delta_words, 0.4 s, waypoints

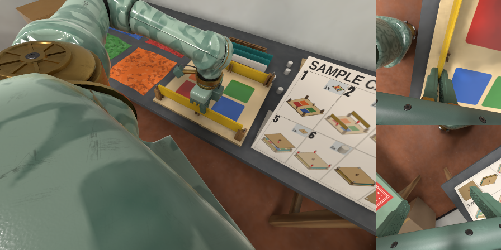R 498 171 -128, 0 100 0, -57 0 82, 110. L 54 428 334, 0 100 2, 54 -2 84, 5. Base. Head 55 58. Camera 507, 0 85 53, 100 0 0

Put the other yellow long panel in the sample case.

R right 0 L right 1 down 19 tipaway 0 close 5 B500500500
